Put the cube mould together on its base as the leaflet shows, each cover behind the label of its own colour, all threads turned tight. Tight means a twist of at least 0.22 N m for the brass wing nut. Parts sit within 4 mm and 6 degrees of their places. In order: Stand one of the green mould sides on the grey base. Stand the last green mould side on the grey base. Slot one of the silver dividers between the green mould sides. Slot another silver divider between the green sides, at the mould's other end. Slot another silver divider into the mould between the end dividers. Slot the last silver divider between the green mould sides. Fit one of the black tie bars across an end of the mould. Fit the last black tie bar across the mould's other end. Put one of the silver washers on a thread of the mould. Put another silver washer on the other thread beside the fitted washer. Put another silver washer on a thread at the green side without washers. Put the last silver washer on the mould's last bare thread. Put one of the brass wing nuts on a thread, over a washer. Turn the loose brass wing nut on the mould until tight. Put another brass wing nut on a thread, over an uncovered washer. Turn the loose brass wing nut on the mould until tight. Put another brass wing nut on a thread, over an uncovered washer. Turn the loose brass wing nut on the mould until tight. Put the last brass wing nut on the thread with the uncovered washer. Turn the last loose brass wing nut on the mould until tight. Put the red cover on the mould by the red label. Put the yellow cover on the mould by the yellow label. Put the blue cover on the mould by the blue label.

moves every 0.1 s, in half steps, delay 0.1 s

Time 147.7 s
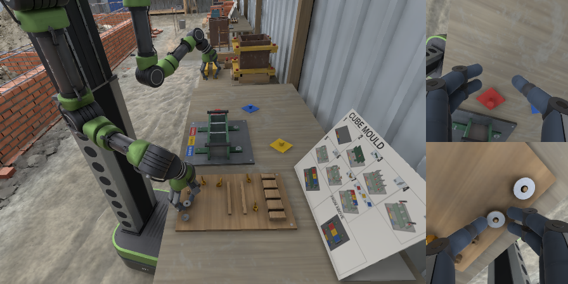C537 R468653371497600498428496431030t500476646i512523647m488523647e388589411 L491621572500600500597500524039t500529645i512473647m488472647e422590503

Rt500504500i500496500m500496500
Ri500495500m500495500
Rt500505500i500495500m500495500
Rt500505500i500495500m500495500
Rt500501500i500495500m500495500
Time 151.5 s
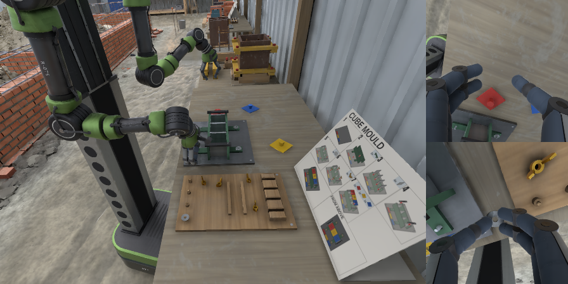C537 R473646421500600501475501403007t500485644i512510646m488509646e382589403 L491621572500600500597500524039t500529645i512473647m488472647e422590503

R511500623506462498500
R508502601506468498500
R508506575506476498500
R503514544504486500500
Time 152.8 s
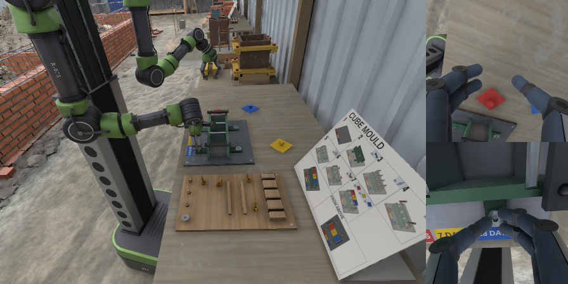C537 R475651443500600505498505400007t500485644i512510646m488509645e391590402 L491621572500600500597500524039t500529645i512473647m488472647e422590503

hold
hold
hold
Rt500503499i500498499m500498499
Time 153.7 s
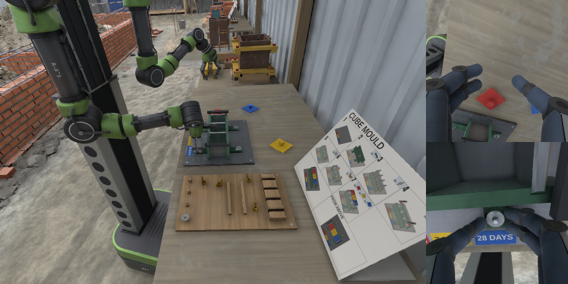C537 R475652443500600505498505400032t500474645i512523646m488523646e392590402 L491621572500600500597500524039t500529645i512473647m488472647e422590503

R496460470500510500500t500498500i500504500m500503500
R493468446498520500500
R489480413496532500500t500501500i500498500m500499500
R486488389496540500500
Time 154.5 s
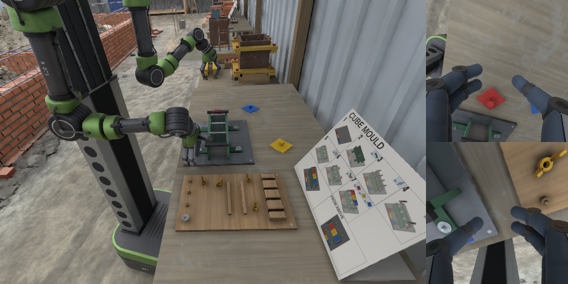C537 R473646411501600503460503408036t500473645i512526646m488526646e380588406 L491621572500600500597500524039t500529645i512473647m488472647e422590503

R486502367494546502500
R486502367494546502500
R486502367496546502500
R488502367496546504500
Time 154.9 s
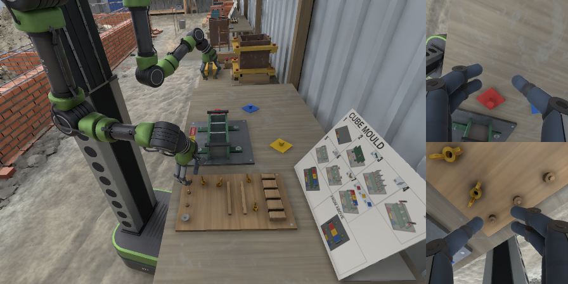C537 R470646388500600501436501423036t500473645i512526646m488526646e381588411 L491621572500600500597500524039t500529645i512473647m488472647e422590503

R488502365496546504500
R488502369494546504500
R489502381494540504500
R490500401496534504500
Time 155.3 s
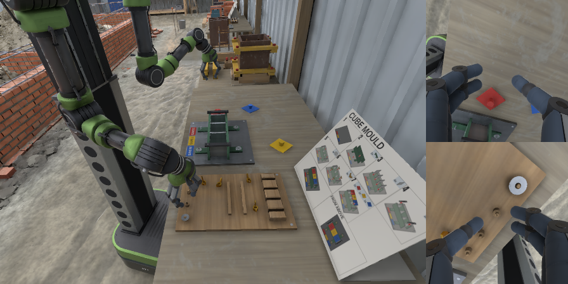C537 R469647365498600499417498444036t500473645i512526646m488526646e389589411 L491621572500600500597500524039t500529645i512473647m488472647e422590503

R494500438498522502500
hold
R496500494
hold
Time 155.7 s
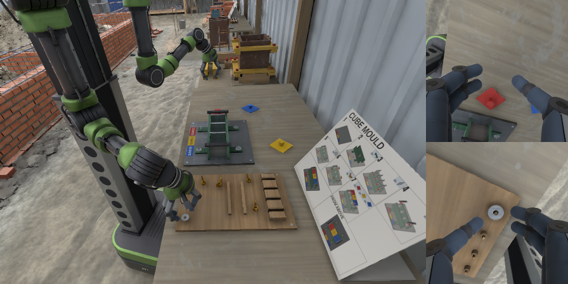C537 R468647357497600499412497452036t500473645i512526646m488526646e392590409 L491621571500600500597500524039t500529645i512473647m488472647e422590503

hold
R498514500t500502500i500498500m500499500
R498528500t500510497i500493498m500493498
R498532500t500503500i500497500m500498500
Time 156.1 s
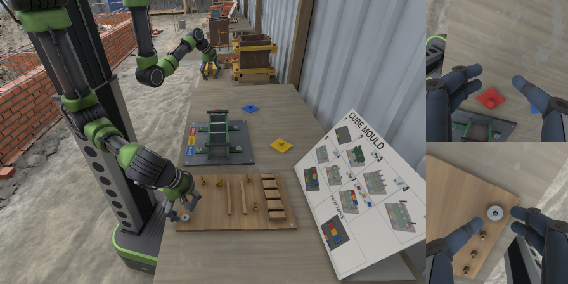C537 R468649357497600498412497452032t500475645i512524646m488525646e392590409 L491621572500600500597500524039t500529645i512473647m488472647e422590503

R498526500t500511497i500492498m500491498
R498516500t500496501i500501501m500501501
Rt500496501i500502501
Rt500494502
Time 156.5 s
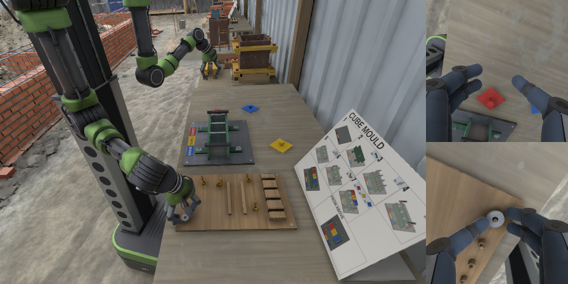C537 R468653357497600498412497452026t500478644i512521646m488521646e392590409 L491621572500600500597500524039t500529645i512473647m488472647e422590503

hold
hold
Rt500505500i500495500m500496500
Rt500505500
Rt500505500i500495500m500495500
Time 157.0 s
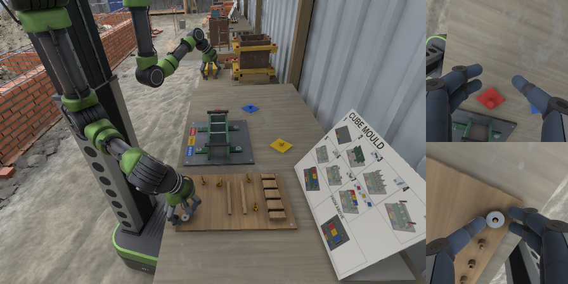C537 R468653357497600498412497452025t500479645i512520647m488521646e392590409 L491621572500600500597500524039t500529645i512473647m488472647e422590503

Rt500505500i500495500m500495500
Rt500505500i500495500m500496500
Rt500500499i500495500m500495500
Rt500499500i500495500m500495500
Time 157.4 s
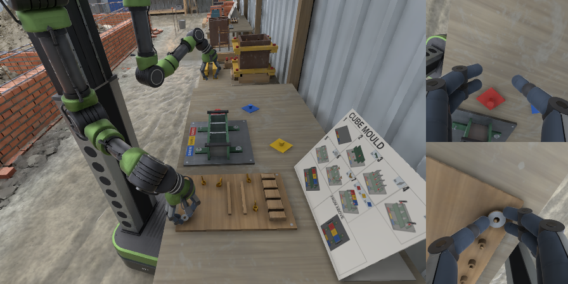C537 R468653357497600498412497452017t500482646i512516647m488516646e392590409 L491621572500600500597500524039t500529645i512473647m488472647e422590503

Ri500495500
Ri500495500m500495500
Ri500495500m500495500
Ri500499500m500495500
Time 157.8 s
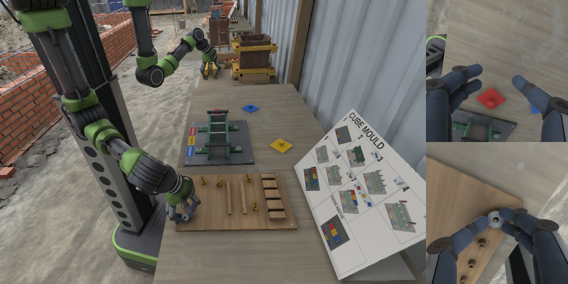C537 R468653357497600498412497452014t500480646i512510647m488511647e392590409 L491621572500600500597500524039t500529645i512473647m488472647e422590503

Rm500494500
Rm500494500
Rt500503499i500497499m500498499
Rt500506498i500495498m500496497
Rt500507498i500494498m500495497
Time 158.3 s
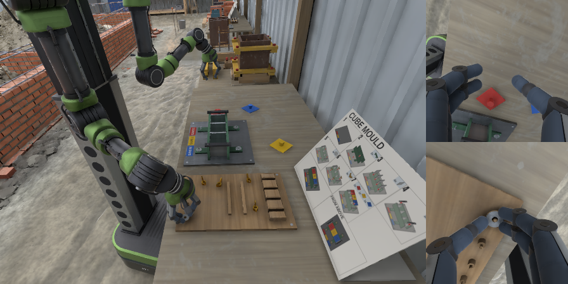C537 R468652357497600498412497452012t500480646i512509647m488509648e392590409 L491621572500600500597500524039t500529645i512473647m488472647e422590503

hold
Rt500505499
Ri500496498m500495498
Rt500505498i500495498
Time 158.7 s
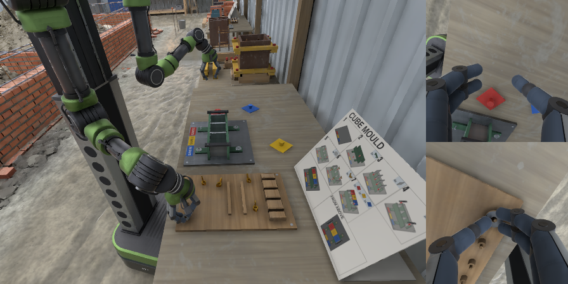C537 R468652357497600498412497452006t500484645i512507646m488508646e392590409 L491621572500600500597500524039t500529645i512473647m488472647e422590503

hold
hold
R500496500
R498488500
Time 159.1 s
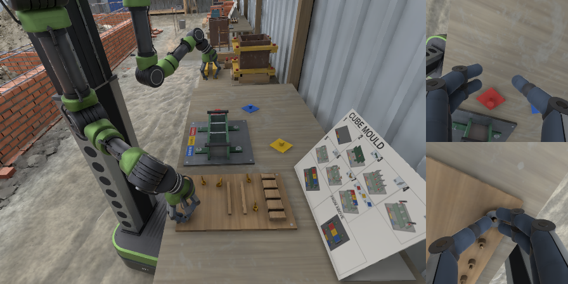C537 R468652357497600498412497452006t500484644i512507646m488508646e392590409 L491621572500600500597500524039t500529645i512473647m488472647e422590503

R498472500
R498454500t500503499i500497499m500496499
R498454502
hold
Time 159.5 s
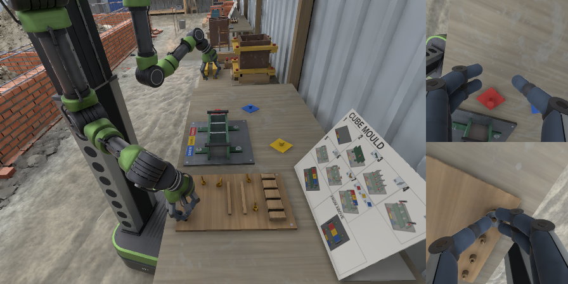C537 R468647357497600498412497452006t500484644i512506646m488508646e392590409 L491621572500600500597500524039t500529645i512473647m488472647e422590503

R498488502
hold
hold
hold
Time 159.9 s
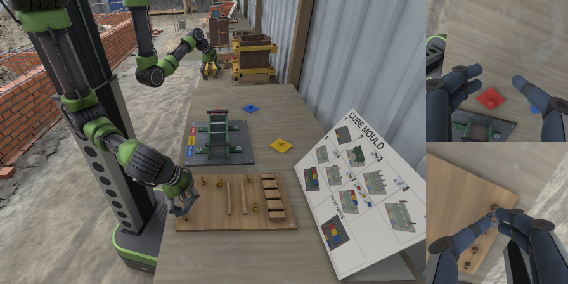C537 R468645357497600498412497452006t500484644i512506646m488508646e392590409 L491621572500600500597500524039t500529645i512473647m488472647e422590503

R502500538500490500500
R505500578500478498500
R507500621500468498500
R508500641502462496500
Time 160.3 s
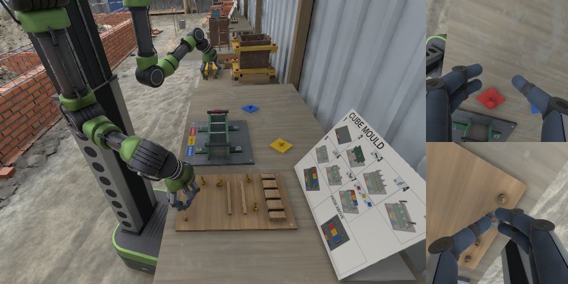C537 R469645365497600498417497445006t500484644i512506646m488508646e389590411 L491621571500600500597500524039t500529645i512473647m488472647e422590503

R507500651502460496500t500505499i500496499m500495498
R509500653504460496500t500506498i500496498
R509502653504460498500m500494497
R509502653504460498500i500496498
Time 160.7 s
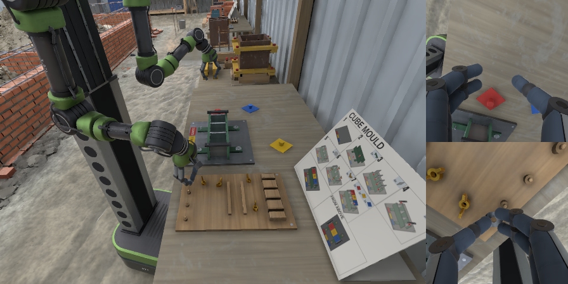C537 R471645395499600498434498424005t500484645i512506646m488507646e378588410 L491621572500600500597500524039t500529645i512473647m488472647e422590503

R509502655504460498500
R509500655504460498500
R511500655506458498500
R511500655506458498500
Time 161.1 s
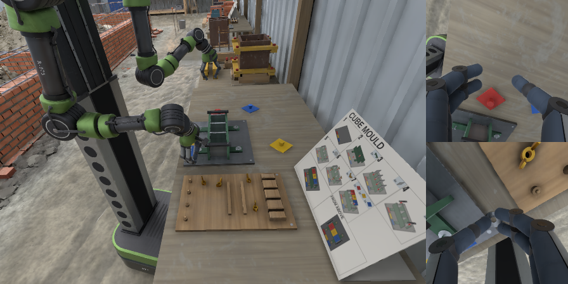C537 R472645419500600499453499412005t500484645i512506646m488507646e377588404 L491621572500600500597500524039t500529645i512473647m488472647e422590503

R511500655506460498500
R511500655506460498500
R511500655506460498500
R511500655506458500500
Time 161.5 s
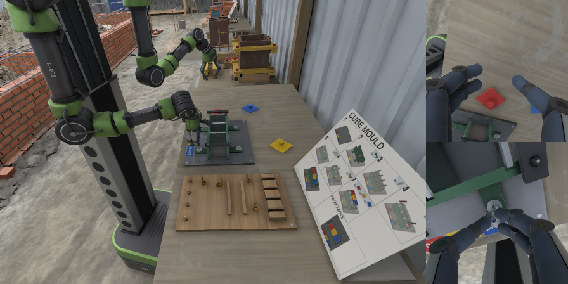C537 R474646450501600502479502402005t500484645i512506646m488507646e390590400 L491621572500600500597500524039t500529645i512473647m488472647e422590503

R511500653506460500500
R509500649504460500500
R509500627504466500500
R506502599504474500500
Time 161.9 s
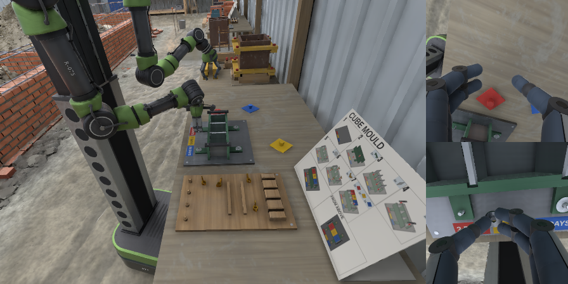C537 R476646477500600503504503400005t500484645i512506646m488507646e405590408 L491621572500600500597500524039t500529645i512473647m488472647e422590502

R504512560504484500500
R502520532
R499518510502496500500t500504499i500498499m500497499
R498510502
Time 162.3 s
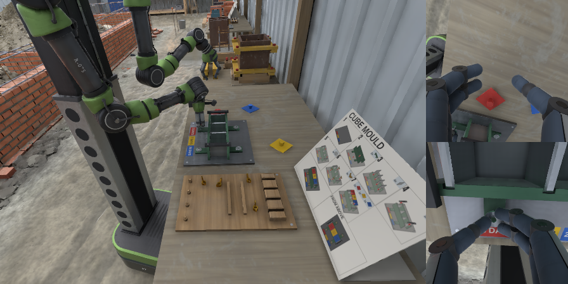C537 R476649485500600504511504401005t500484645i512506646m488507646e410589413 L491621572500600500597500524039t500529645i512473647m488472647e422590502

hold
hold
hold
R500500498
R502502496
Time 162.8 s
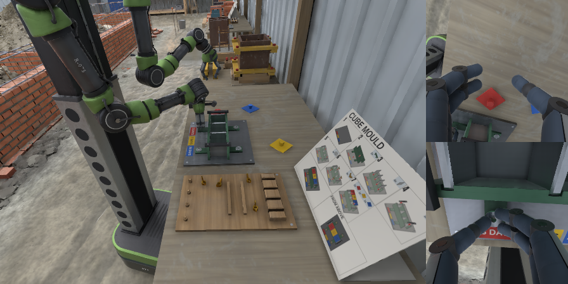C537 R476650485499600505511505401005t500484645i512506646m488507646e410589413 L491621572500600500597500524039t500529645i512473647m488472647e422590503

R502510496
R500518496
hold
hold
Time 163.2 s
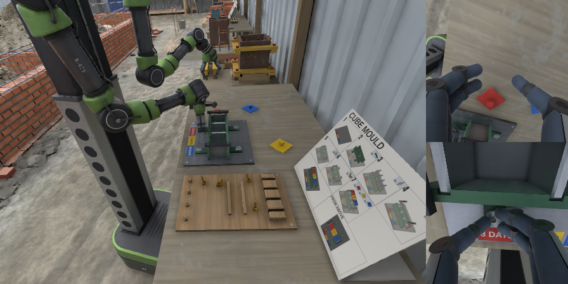C537 R477652485499600505511505401005t500484645i512506645m488507646e411589413 L491621572500600500597500524039t500529645i512473647m488472647e422590503

hold
Rt500505498i500497499m500496498
R498500498t500506497m500495498
Ri500496498
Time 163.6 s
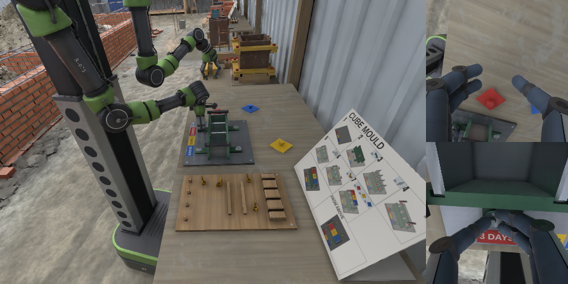C537 R477652485499600505511505401005t500484645i512505645m488507646e411589413 L491621572500600500597500524039t500529645i512473647m488472647e422590503

Rt500504498i500501499m500499499
R498498498t500499500i500509501m500507500
R498496498t500495501i500514502m500513501
R500490498i500514502m500514501
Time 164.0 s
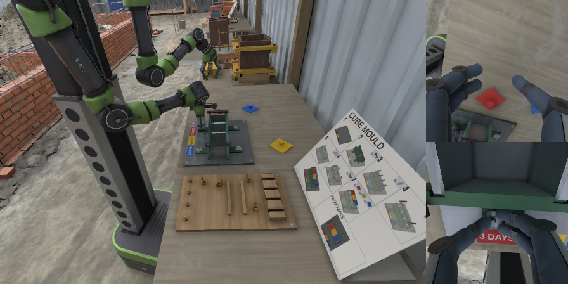C537 R477652485499600505511505401012t500483645i512512646m488512646e411589413 L491621572500600500597500524039t500529645i512473647m488472647e422590503

R498464496m500509501
R499436490i500504500
R502420472496500500500
R505420452494502502500
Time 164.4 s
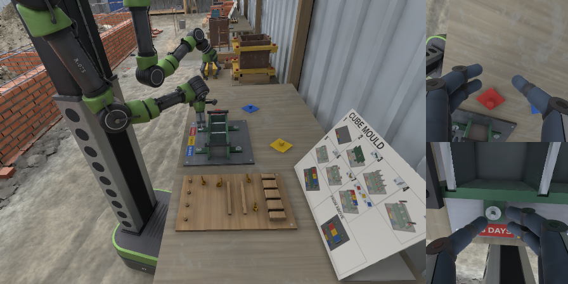C537 R478643483500600505511505401024t500479645i512520647m488520647e410589412 L491621572500600500597500524039t500529645i512473647m488472647e422590503

R511428422490502503500
R514438397486502503500
R519452373484502503500
R522466359482502505500
